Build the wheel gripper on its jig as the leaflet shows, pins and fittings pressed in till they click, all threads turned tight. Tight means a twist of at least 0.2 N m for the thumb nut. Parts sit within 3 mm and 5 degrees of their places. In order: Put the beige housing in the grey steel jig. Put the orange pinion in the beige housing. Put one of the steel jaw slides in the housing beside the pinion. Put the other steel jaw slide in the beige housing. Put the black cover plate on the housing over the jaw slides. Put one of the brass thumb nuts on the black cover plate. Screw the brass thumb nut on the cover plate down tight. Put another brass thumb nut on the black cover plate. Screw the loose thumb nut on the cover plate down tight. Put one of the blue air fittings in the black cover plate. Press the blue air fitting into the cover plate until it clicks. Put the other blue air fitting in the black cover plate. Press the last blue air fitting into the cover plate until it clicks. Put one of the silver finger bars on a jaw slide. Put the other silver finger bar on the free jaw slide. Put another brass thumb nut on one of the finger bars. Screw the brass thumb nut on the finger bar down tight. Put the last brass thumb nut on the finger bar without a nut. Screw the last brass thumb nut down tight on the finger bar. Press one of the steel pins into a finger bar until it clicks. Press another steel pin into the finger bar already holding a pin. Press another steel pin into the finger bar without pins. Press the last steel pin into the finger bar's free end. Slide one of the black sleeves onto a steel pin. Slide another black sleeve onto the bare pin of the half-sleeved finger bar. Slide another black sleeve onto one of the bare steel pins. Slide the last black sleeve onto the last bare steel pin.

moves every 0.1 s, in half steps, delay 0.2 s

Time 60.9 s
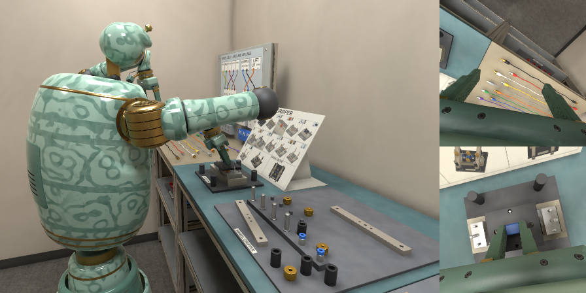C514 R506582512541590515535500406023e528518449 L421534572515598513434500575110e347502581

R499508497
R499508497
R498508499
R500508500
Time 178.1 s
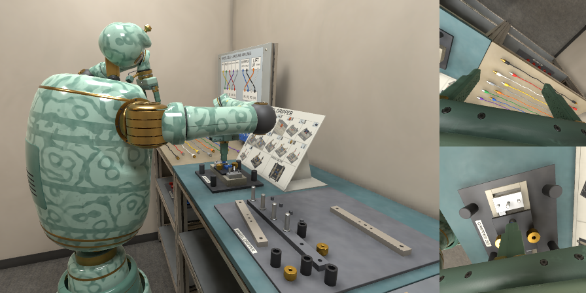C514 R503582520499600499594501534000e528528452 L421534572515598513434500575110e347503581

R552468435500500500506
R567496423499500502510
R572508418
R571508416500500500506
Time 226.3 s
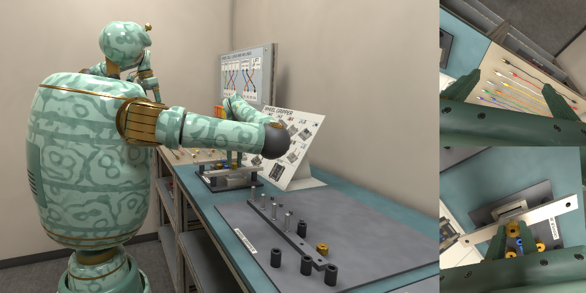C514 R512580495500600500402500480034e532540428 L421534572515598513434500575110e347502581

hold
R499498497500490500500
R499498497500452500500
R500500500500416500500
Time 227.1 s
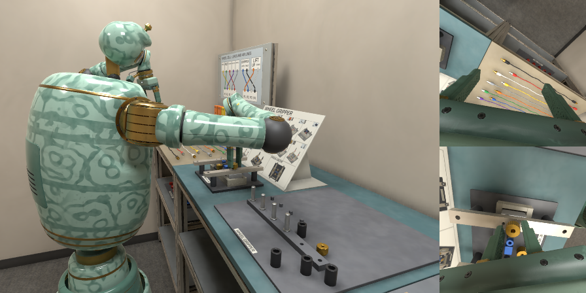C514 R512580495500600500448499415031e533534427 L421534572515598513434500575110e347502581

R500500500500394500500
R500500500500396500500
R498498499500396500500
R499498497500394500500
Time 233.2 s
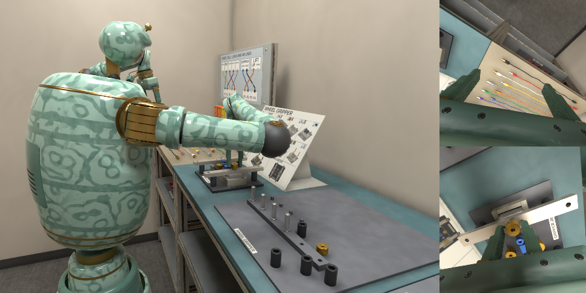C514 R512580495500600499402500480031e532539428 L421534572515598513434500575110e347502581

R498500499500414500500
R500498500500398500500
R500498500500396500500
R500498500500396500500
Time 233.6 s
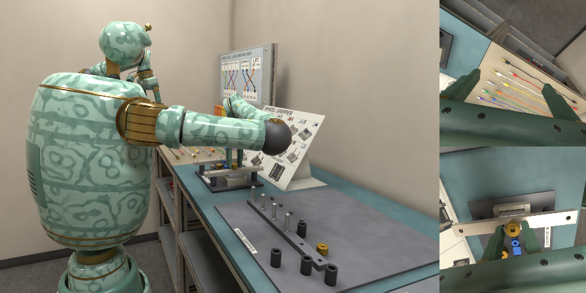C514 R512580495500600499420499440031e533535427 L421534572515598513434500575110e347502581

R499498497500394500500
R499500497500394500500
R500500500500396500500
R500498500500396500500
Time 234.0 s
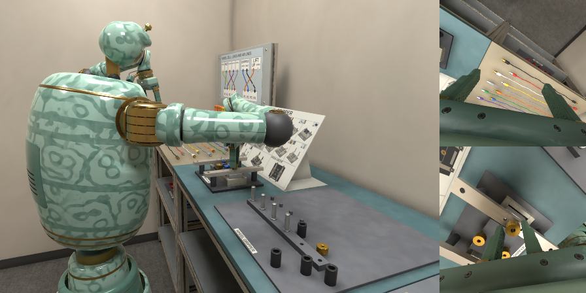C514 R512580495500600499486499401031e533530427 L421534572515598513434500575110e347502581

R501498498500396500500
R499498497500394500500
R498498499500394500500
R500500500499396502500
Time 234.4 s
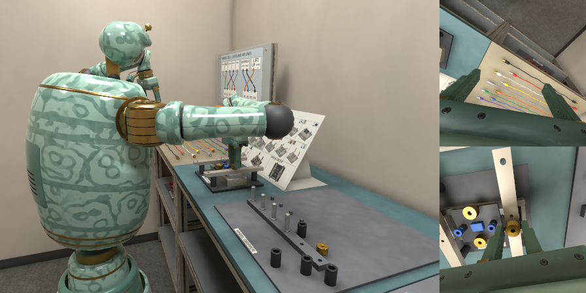C514 R512580495500600500560500420031e533525426 L421534572515598513434500575110e347502581

R500500500499396502500
R500498500500394500500
R501498498500394500500
R499500497500396500500
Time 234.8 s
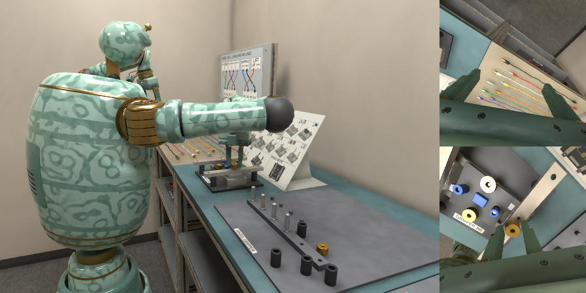C514 R512580495500600499599500486031e533521427 L421534572515598513434500575110e347502581

R500498500500396500500
R500498500499396502500
R498500499499404502500
R498500499500442500500
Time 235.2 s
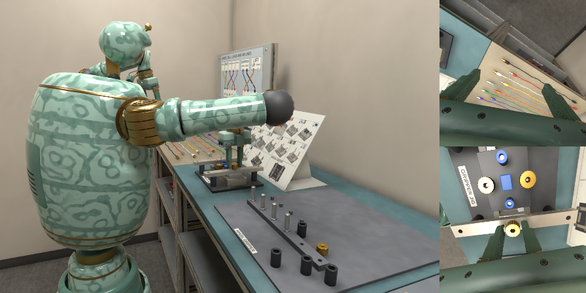C514 R512580495500600499574501567031e532517427 L421534572515598513434500575110e347502581

hold
R500498500500498500500
hold
hold
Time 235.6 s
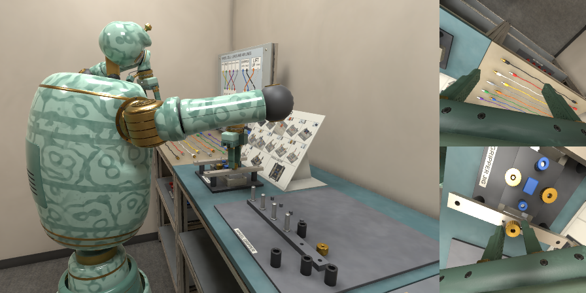C514 R512580495500600499554501584031e532516427 L421534572515598513434500575110e347502581

R499498497500500500469
hold
hold
R500500500
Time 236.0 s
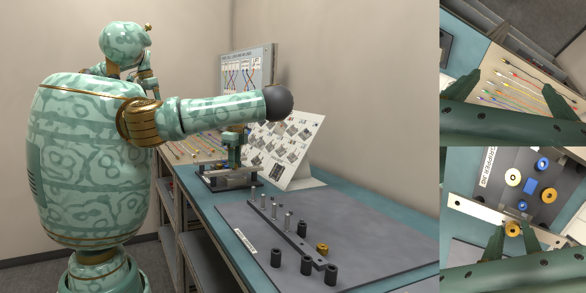C514 R512580495500600499554501584024e532516427 L421534572515598513434500575110e347502581

R500500500500510500500
R500500500500548500500
R500500500502586501500
R500500500500604500500
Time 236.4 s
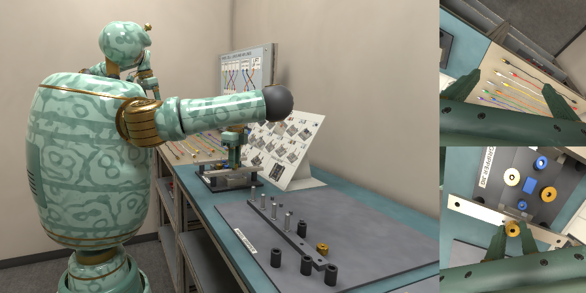C514 R512580495500600499566501575024e532516427 L421534572515598513434500575110e347502581

R500500500501606498500
R500500500501606498500
R500500500501606498500
R500500500501606498500
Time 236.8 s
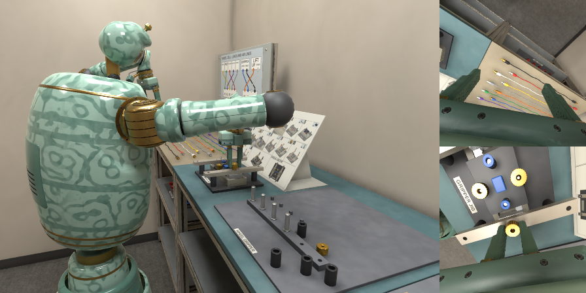C514 R512580495499600499600501506024e533520426 L421534572515598513434500575110e347502581

R500500500501606498500
R500500500501606498500
R500498500501606498500
R500498500501604498500
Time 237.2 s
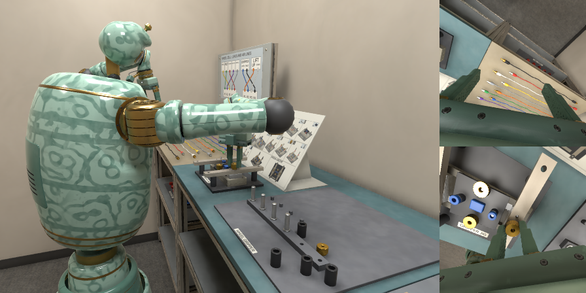C514 R512580495499600500575500434024e533525426 L421534572515598513434500575110e347502581

R500498500500604500500
R500498500500606500500
R500498500500606500500
R500498500500606500500
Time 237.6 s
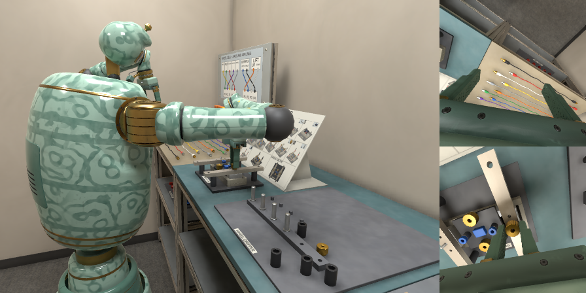C514 R512580495499600500506500400024e533529426 L421534572515598513434500575110e347502581

R500498500500606500500
R498498499500606500500
R498498499500606500500
R498498499500606500500e496532507
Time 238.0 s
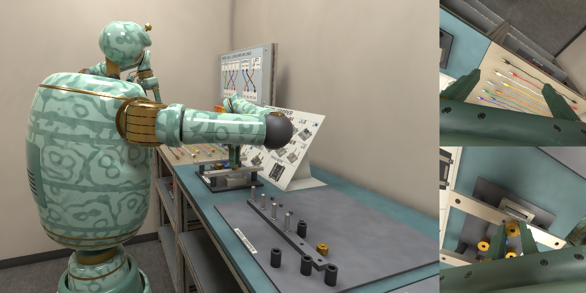C514 R512580495500600500433500426024e533534427 L421534572515598513434500575110e347502581

R498498499500596500500
R497498501500556500500
R499498502500518500500
hold
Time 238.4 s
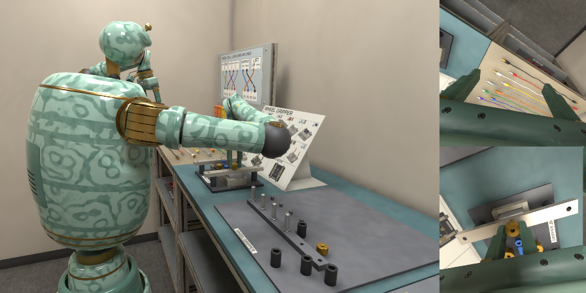C514 R512580495500600500402500481024e532540428 L421534572515598513434500575110e347502581

hold
R498498499500500500510
R498498499500500500507
hold
hold
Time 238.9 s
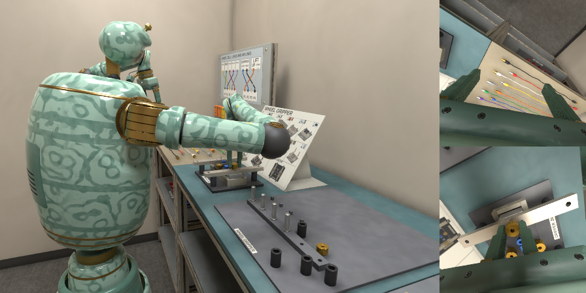C514 R512580495500600500402500482034e532540428 L421534572515598513434500575110e347502581

R501500498500490500500
R501500498500452500500
R501500498500414500500
R498498499500398500500
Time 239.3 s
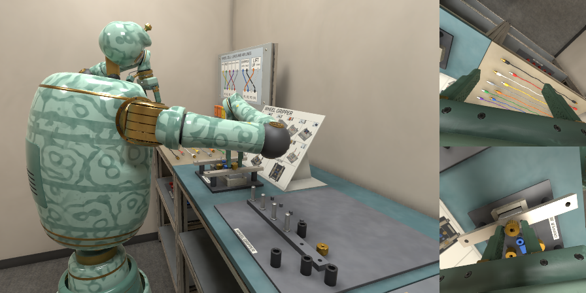C514 R512580495500600499403500475031e532539428 L421534572515598513434500575110e347502581

R498498499500396500500
R498498499500396500500
R501500498500394500500
R501500498500394500500
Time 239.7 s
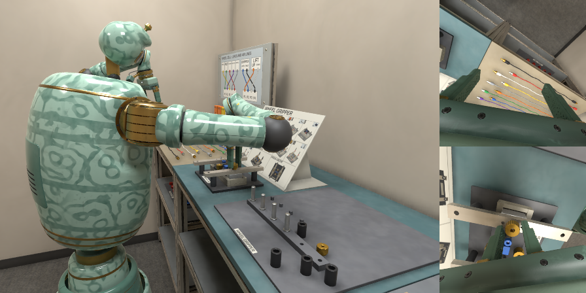C514 R512580495500600500455500411031e533533427 L421534572515598513434500575110e347502581

R499498497500396500500
R498498499500396500500
R500498500500396500500
R500498500500394500500
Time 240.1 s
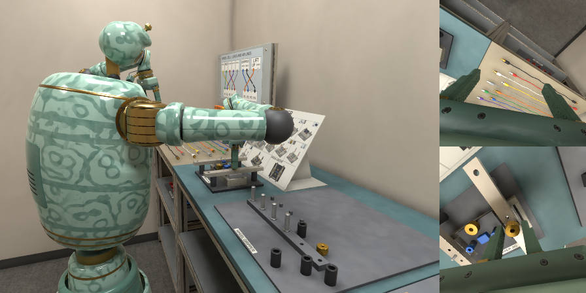C514 R512580495500600500522500402031e533528426 L421534572515598513434500575110e347502581

R501498498500394500500
R499500497500396500500
R498500499500396500500
R500498500500394500500
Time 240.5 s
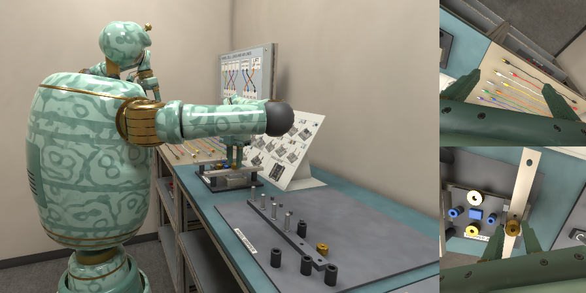C514 R512580495500600500585500447031e533523426 L421534572515598513434500575110e347502581

R500498500499396502500
R500498500499396502500
R500500500500394500500
R499500497500394500500
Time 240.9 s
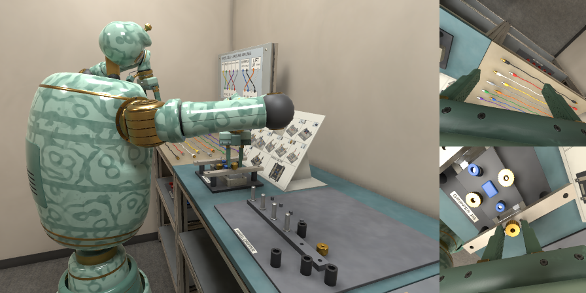C514 R512580495499600500598501522031e532519426 L421534572515598513434500575110e347502581

R499498497500406500500
R500498500500444500500
R500498500500480500500
hold
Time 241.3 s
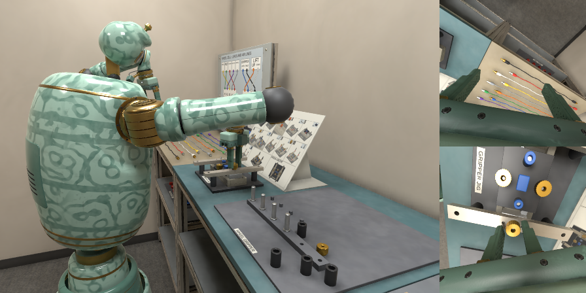C514 R512580495500600500559500581031e532516427 L421534572515598513434500575110e347502581

hold
R498500499500502500469
hold
hold
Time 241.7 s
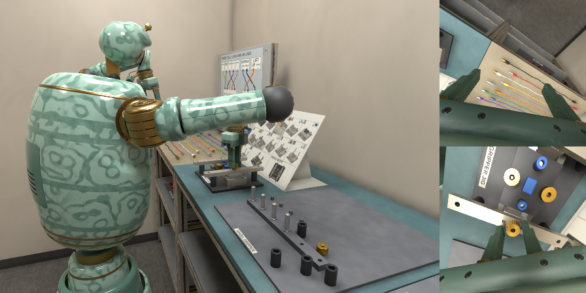C514 R512580495500600500556500583031e532516427 L421534572515598513434500575110e347502581

hold
R499500497500510500500
R499500497500550500500
R498500499500588500500
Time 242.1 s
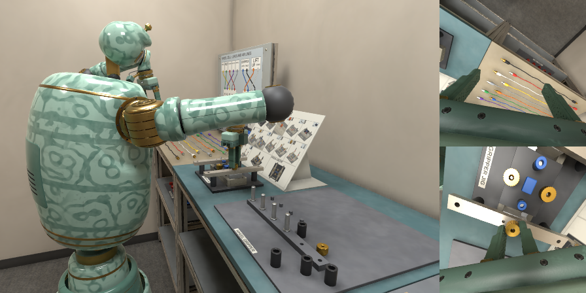C514 R512580495500600500559501581024e532516427 L421534572515598513434500575110e347502581

R500500500500606500500
R500500500501610498500
R500500500501610498500
R500500500501610498500
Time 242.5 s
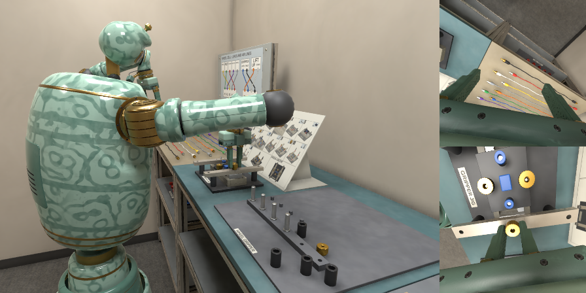C514 R512580495499600499598501521024e533520426 L421534572515598513434500575110e347502581

R500500500501608498500
R500500500501608498500
R500500500501610498500
R500500500501610498500
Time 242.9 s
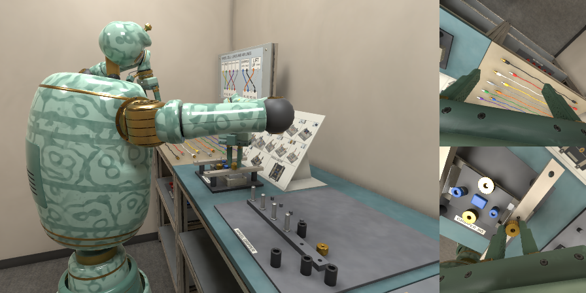C514 R512580495499600500583500444024e533524426 L421534572515598513434500575110e347502581

R500500500500610500500
R500500500500610500500
R498500499500608500500
R498500499500608500500
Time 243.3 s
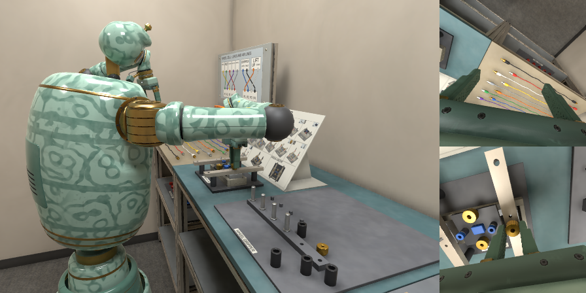C514 R512580495500600500515500401024e533529426 L421534572515598513434500575110e347502581

R498498499500610500500
R498498499500606500500
R500498500500590500500
R500498500500574500500
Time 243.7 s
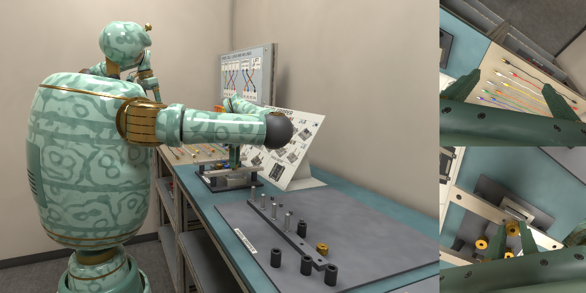C514 R512580495500600500439500421024e533534427 L421534572515598513434500575110e347502581

R498498499500568500500
R498498499500562500500
R498500499500536500500
R498500499500512500500
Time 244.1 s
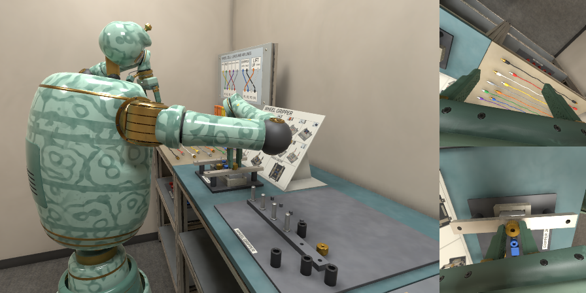C514 R512580495500600500408500461023e532538427 L421534572515598513434500575110e347502581

hold
hold
hold
R498500499500500500510
R498500499500500500509
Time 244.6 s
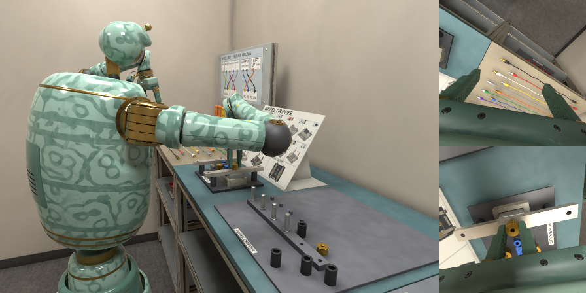C514 R512580495500600500406500466022e532538428 L421534572515598513434500575110e347502581

hold
R500498500500472500500
R500498500500430500500
R501498498500404500500
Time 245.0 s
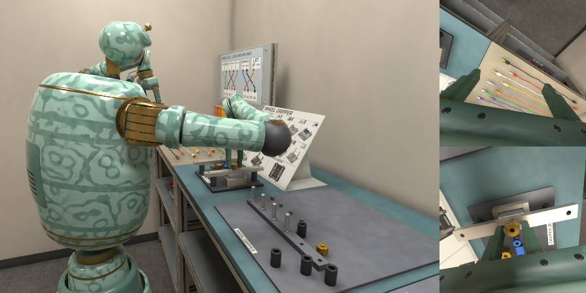C514 R512580495500600500407500464031e532538428 L421534572515598513434500575110e347502581

R501498498500396500500
R500498500500394500500
R500500500500396500500
R498500499500396500500
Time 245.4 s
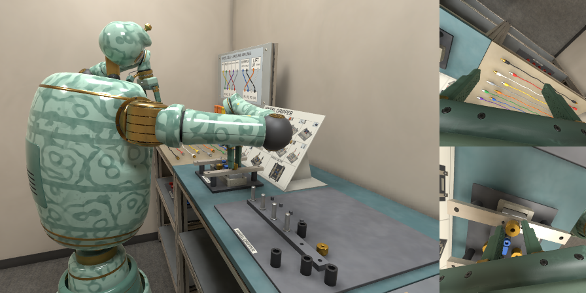C514 R512580495500600500452500412031e533532427 L421534572515598513434500575110e347502581

R499498497500396500500
R501498498500422500500
R500498500500464500500
hold
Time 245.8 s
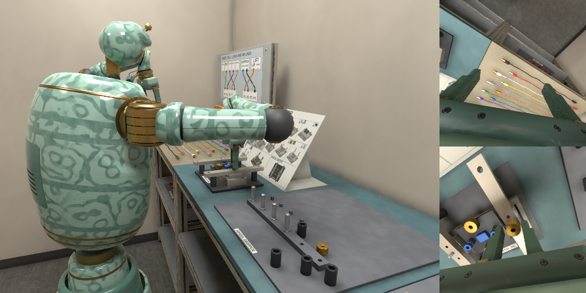C514 R512580495500600500526500403031e533527426 L421534572515598513434500575110e347502581

hold
R500498500500500500469
hold
hold
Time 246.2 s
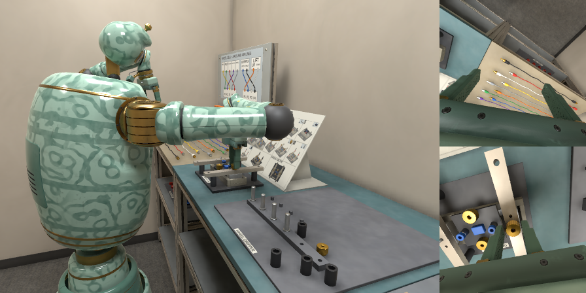C514 R512580495500600499534500406031e533527427 L421534572515598513434500575110e347502581

hold
hold
R499500497500516500500
R498500499500536500500
R500500500500550500500
